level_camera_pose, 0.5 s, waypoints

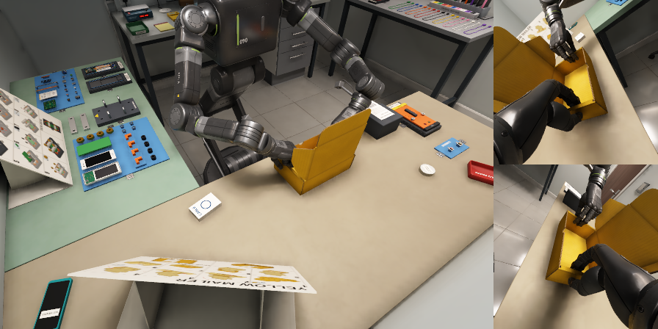R 125 669 629, 13 99 4, 95 -14 28, 6, tips 15 35 124, 23 54 125, 7 58 125, -10 43 56, -22 42 51. L 318 667 745, -10 99 -10, 71 14 69, 5, tips 14 -37 123, 23 -55 124, 6 -59 125, -10 -43 56, -22 -42 51. Base. Camera 1524, 0 73 69, 100 1 0
R531667407513599504595486528006t500500500i500500500m500500500r500500500l500500500 L579667436490599490571514569005t500500500i500500500m500500500r500500500l500500500 B500500500

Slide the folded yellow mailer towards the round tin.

R531667407513599504595486528009t500498500i500501500m500502500 L579667436490599491570514570008t500501500i500498500m500498500l501501501
